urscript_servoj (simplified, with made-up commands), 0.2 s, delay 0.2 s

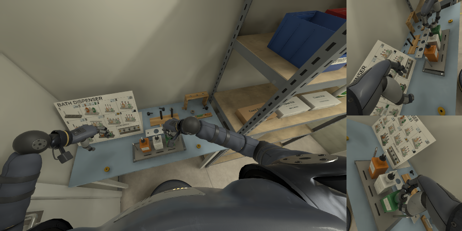R joints 19 35 -52 124 21 -72 28, 404 -68 146, -1 0 -100, 82 57 0, 23, tips 14 28 124, 25 67 125, 6 63 125, -10 41 59, -21 41 54. L joints -4 44 5 125 63 -79 -21, 411 274 216, 0 0 -100, -71 71 0, 62, tips 15 -8 125, 24 -85 125, 6 -85 125, -10 -40 66, -21 -39 60. Torso joints 898. Base. Camera 120 -18 739, 56 -13 -82, -23 -97 0
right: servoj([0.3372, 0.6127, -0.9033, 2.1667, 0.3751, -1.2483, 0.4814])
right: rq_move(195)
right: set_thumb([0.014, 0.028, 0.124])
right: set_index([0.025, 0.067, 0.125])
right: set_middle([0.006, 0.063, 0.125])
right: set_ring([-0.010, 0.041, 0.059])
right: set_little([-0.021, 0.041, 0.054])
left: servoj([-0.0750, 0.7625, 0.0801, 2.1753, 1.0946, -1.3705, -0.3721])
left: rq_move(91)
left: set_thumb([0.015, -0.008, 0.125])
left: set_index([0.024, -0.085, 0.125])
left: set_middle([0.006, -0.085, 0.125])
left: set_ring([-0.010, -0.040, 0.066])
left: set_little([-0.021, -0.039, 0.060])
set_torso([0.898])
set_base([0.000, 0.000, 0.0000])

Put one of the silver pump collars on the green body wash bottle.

right: servoj([0.2140, 0.3994, -0.8721, 2.1768, -0.0711, -1.5778, 0.8978])
right: rq_move(231)
right: set_thumb([0.014, 0.029, 0.124])
right: set_index([0.024, 0.066, 0.125])
right: set_middle([0.005, 0.063, 0.124])
right: set_ring([-0.010, 0.041, 0.058])
left: servoj([-0.0709, 0.7615, 0.0749, 2.1759, 1.0904, -1.3716, -0.3688])
left: rq_move(92)
left: set_thumb([0.015, -0.009, 0.125])
left: set_index([0.024, -0.086, 0.125])
